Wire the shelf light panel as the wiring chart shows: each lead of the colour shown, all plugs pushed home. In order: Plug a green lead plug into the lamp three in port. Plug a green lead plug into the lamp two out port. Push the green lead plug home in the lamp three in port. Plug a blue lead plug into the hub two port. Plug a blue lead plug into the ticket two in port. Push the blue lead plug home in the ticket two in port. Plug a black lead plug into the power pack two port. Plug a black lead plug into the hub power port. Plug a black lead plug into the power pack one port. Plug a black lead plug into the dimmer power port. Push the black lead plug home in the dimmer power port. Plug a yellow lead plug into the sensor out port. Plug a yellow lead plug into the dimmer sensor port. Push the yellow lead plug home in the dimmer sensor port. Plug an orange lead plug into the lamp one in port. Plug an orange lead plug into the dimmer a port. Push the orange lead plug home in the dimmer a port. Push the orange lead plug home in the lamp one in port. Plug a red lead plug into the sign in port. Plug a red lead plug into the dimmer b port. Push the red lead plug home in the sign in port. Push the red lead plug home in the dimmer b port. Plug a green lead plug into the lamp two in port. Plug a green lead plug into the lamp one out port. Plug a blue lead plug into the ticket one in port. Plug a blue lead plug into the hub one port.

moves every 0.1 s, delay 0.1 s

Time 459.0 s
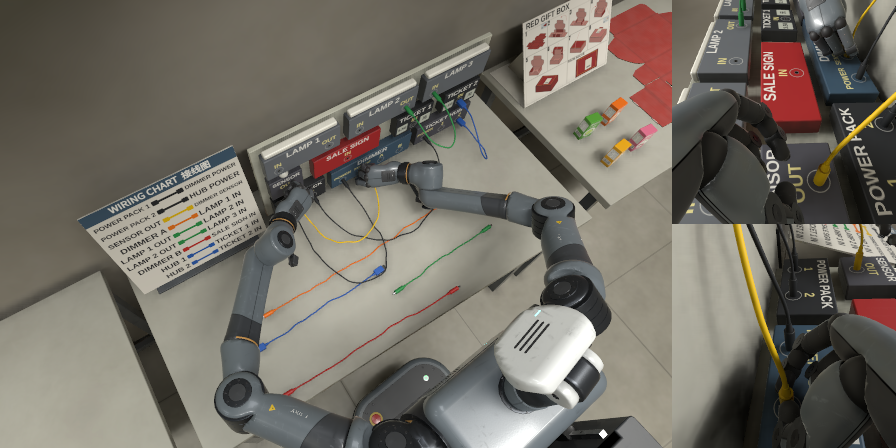C565 R520812441455561565411478459000t514535606i525555609m506545563r486542556e627754371 L467773399461560570424522439009t517471608i526436609m506456575r487460567e456734267

R497498507
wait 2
R498498505
R499497504
R499498502
R500498501t505517492i499483488
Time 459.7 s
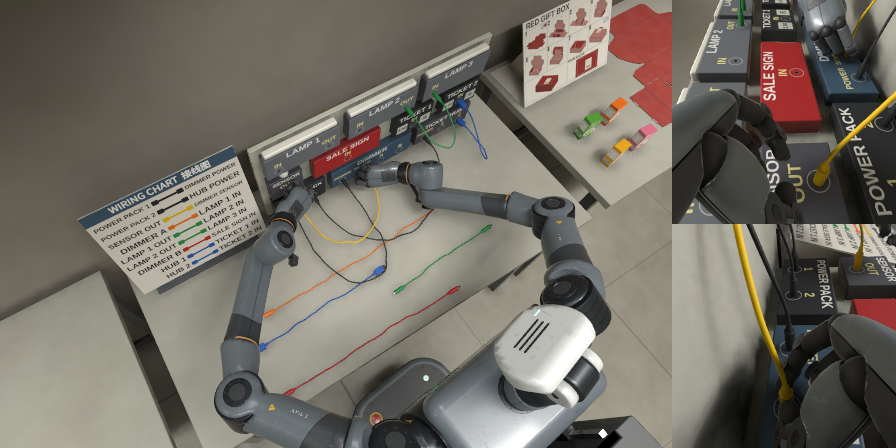C565 R520812441455561565411478459000t514535606i525555609m506545563r486542556e628754371 L466773399461560570424522438009t517471608i526436609m506456575r487460567e456734267

R500498500t502506497i500493496
Rt500499500i500501500
Rt500498500
Rt500498500i500502500
R499499501t500497500i500502500
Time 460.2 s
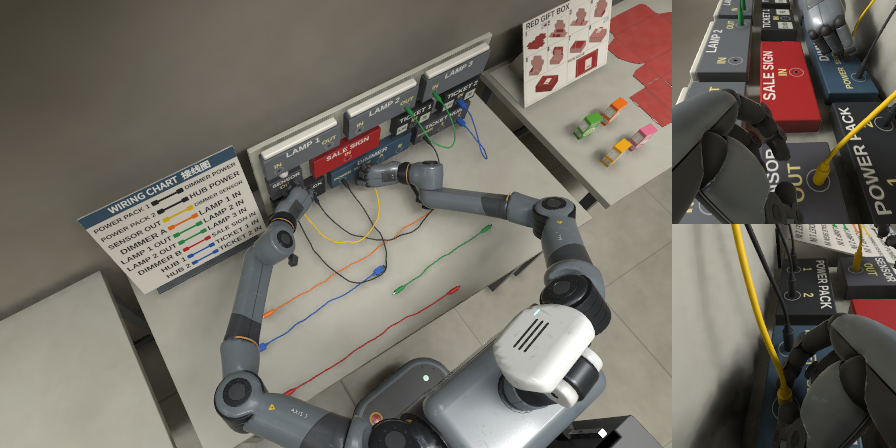C565 R520812440455561565411478459001t514533606i525557610m506545563r486542556e628754371 L466773399461560570424522438009t517471608i526436609m506456575r487460567e456734267

Rt501494501i501507499m500500502r500499502
Rt502495501i501508499m500499505r500499505
Rt502498501i500506499m500498507r500500506
Ri500502500m500499508r500499506
R501498498t501500500m500500506r500499505
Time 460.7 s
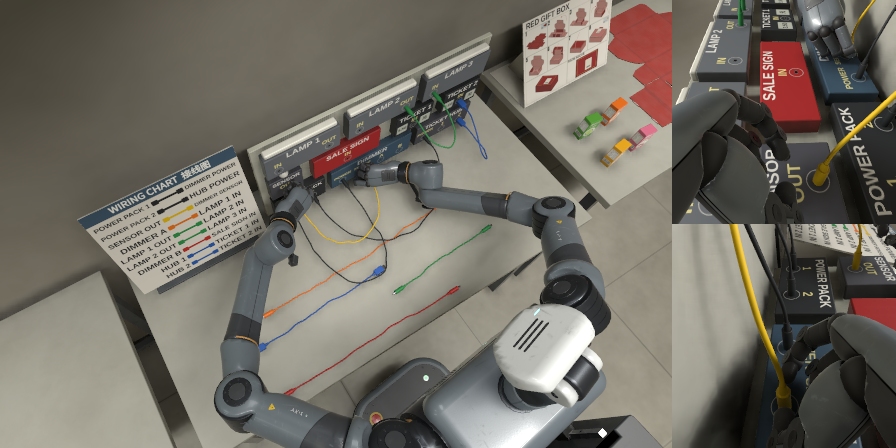C565 R520812441455561565411478459009t516528607i526565609m506543569r487542561e628753371 L467773399461560570424522438009t517471608i526436609m506456575r487460567e456734267

R507490493t501500500i500499500r500499504
R514481488m500500502
R518478487
R518481489m500500501
R511489494
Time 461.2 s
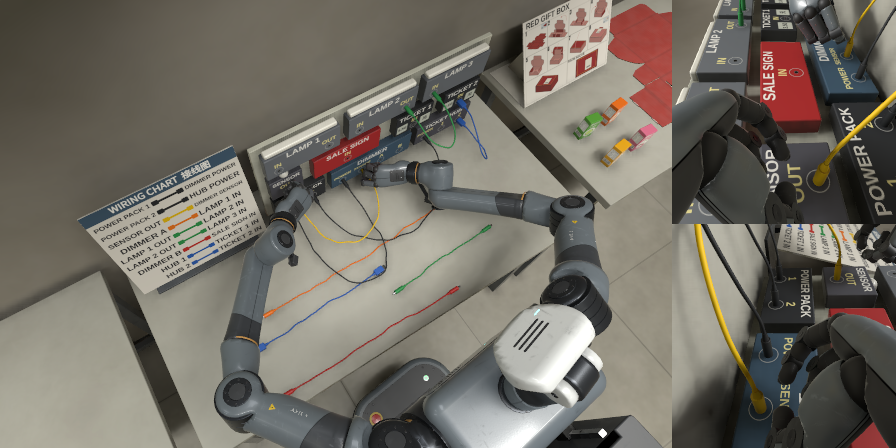C565 R526804436455561565411478459009t517529607i526564609m506543574r487541566e637750370 L467773399461560570424522439009t517471608i526436609m506456575r487460567e456734267

R503497498
hold
hold
hold
hold
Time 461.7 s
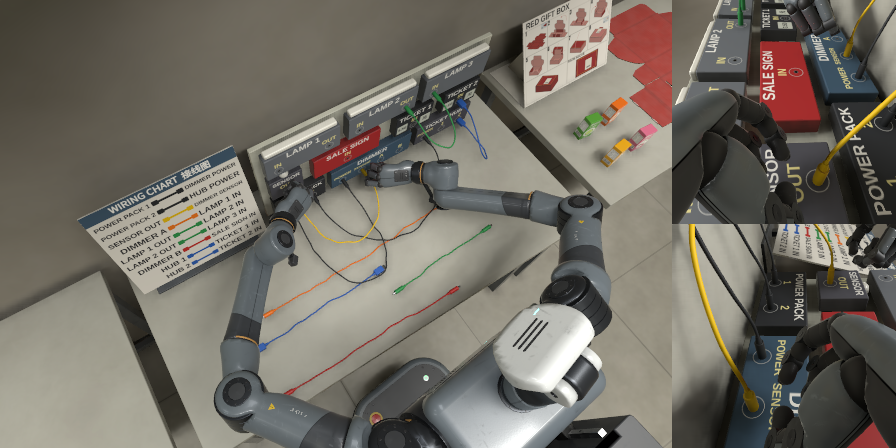C565 R528802435455561565411478459009t517529607i526564609m506544575r487541566e640748369 L466773399461560570424522438009t517471608i526436609m506456575r487460567e456734267

R508500499500506500500t500499500i500501500 L499503493500494500500t500501500i500499500
R515500498500511500500 L498507485500489500500
R521499497500514500500 L497507479500486500500
R523498497500515500500 L495508476500484500500e501450505
R526500498501517500500 L492510475500482501500
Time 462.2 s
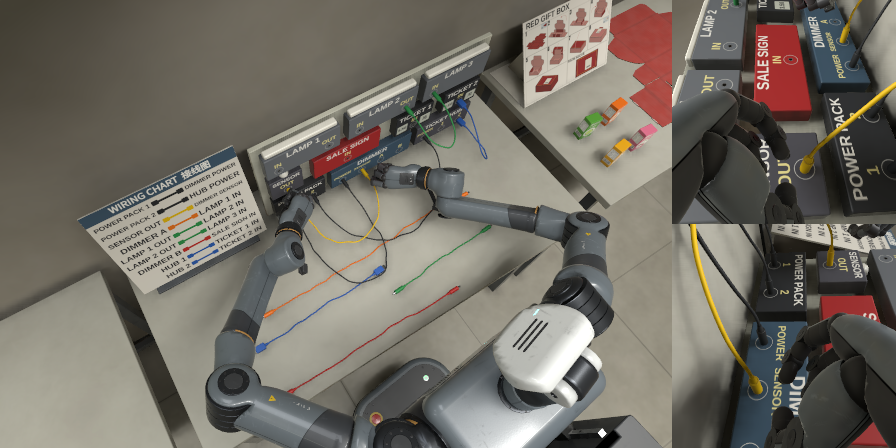C565 R535802434466561572406478475010t517528607i526565609m506544575r487541566e646756363 L465776392450560562436523427010t517472608i526435609m506456575r487460567e454719267

R526500498501518500500 L492514474499482500500
R526500498500518500500 L492513473499481500500
R525500497500518500500 L494513473499481501500
R526500497501519500500e492530462 L495512474499481501500e502497505
R526500497500519500500e489527463 L496512474500481500500e501501505
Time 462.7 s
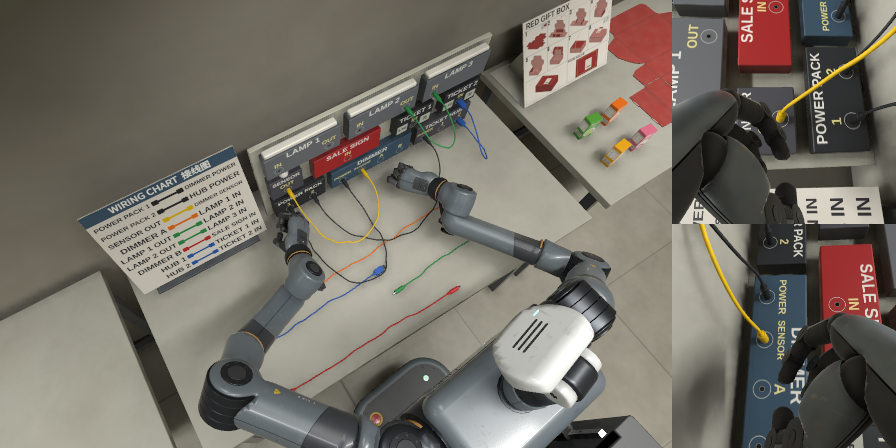C565 R551802433492561579403478507010t517528607i526565609m506544575r487541566e650773344 L461783377432561541465522409010t517472608i526435609m506456575r487460567e455708268

R525500497500518500500 L496512475500482500500e501504505
R525500497500518500500 L496513475499482501500
R525500497500518500500 L496512475500481501500
R525501497500518499500 L496512475500481500500
R524500496501518500500 L496512475500482500500
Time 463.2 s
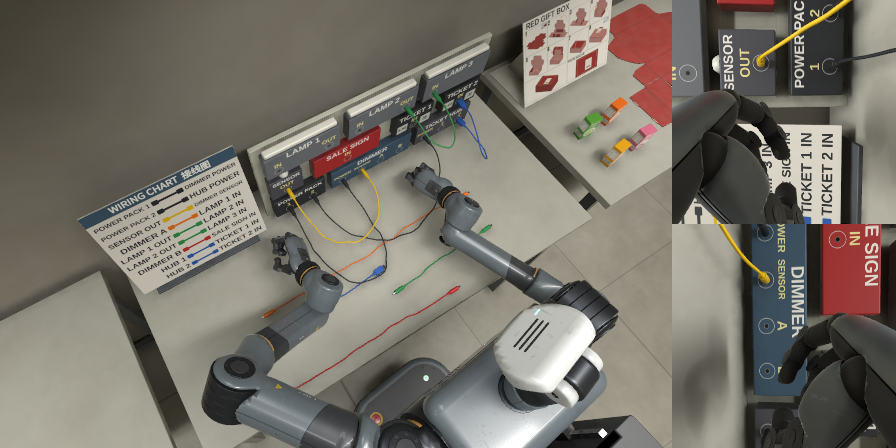C565 R567803431519562577411478540010t517528607i526565609m506544575r487541566e644784326 L458790362422561514499522403010t517472608i526435609m506456575r487460567e455711270

R524500496501518500500 L495512475500482500500e502511506
R525501497500518500500 L495512475500481500500
R526501498500518500500e488508489 L495512475500481500500
R525501497500518499500 L495511475500482500500
R525499497500518499500 L495511475500482500500
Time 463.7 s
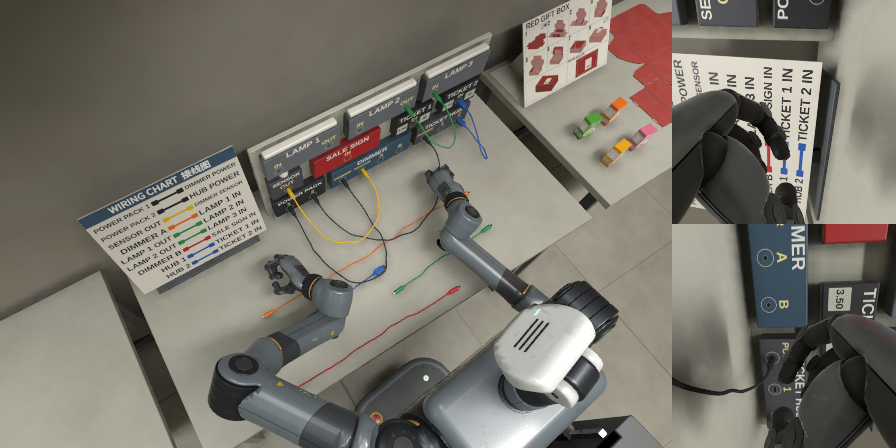C565 R582803429544561566430477567010t517528607i526565609m506544575r487541566e637789316 L455796347422562487533522408010t517472608i526435609m506456575r487460567e456718272

R525499497500518500500 L495511475500482501500e502513503
R525500497500518500500 L495511476499482501500e503508506
R522501498500516500500 L496510479499484500500e503505506
R518501498499513500500 L496508483500486500500
R511500498500508500500 L497505489500491500500
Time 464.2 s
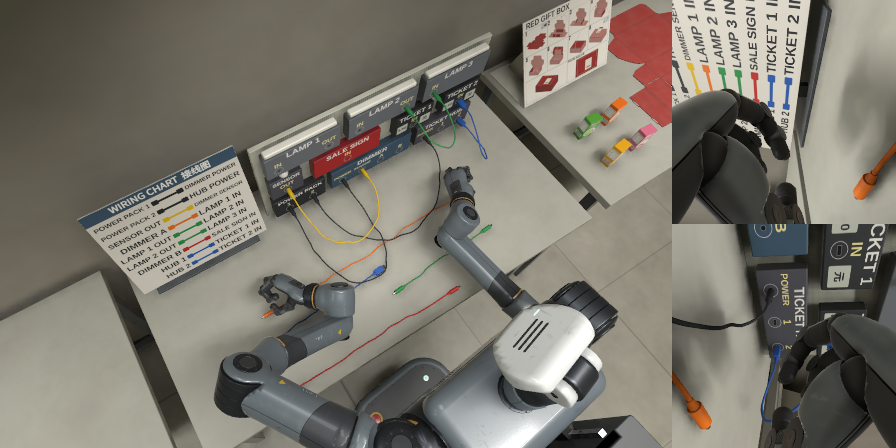C565 R595803427562561549455477586010t517528607i526565609m506544575r487541566e630792313 L452802333431561462561522424010t517472608i526435609m506456575r487460567e457724273

L499502495
R501500500500500499500
hold
hold
hold
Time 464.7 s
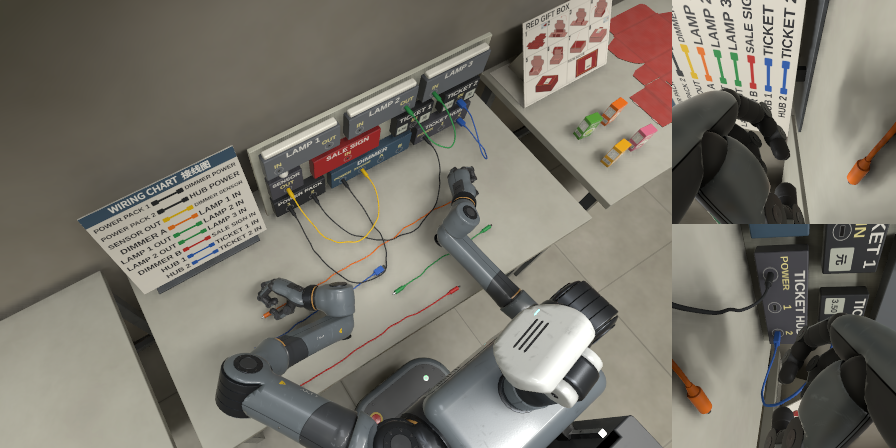C565 R598803426565561546458478588010t517528607i526565609m506544575r487541566e629792313 L452803331433561459565522427010t517472608i526435609m506456575r487460567e457725273

R499499500
L500500500
R499500500
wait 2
R501514500500502500500 L497513499500501500500
R502528500500503500500 L494526498500502500500
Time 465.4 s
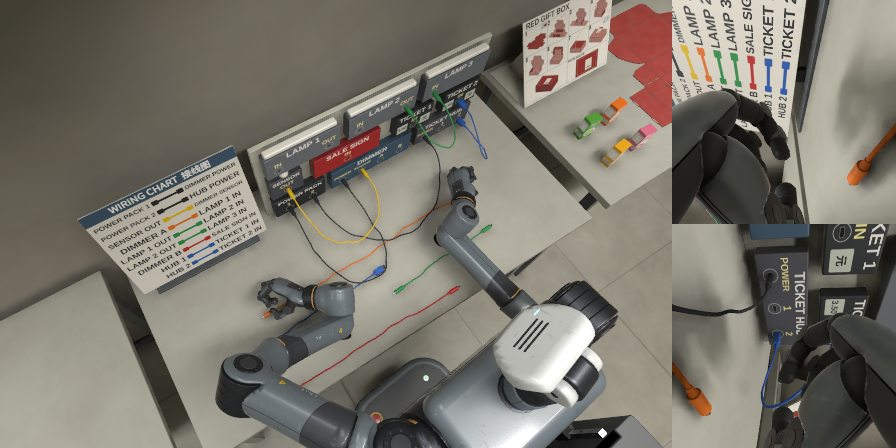C565 R597803426565561546458478588010t517528607i526565609m506544575r487541566e629792313 L452803331433561459565522427010t517472608i526435609m506456575r487460567e457725273

R502532500500502500500 L494531498
R501530500500502500500 L496529499500501500500e505514505
R501524500 L499522499
R501516500 L500514499
R501507500 L500507499
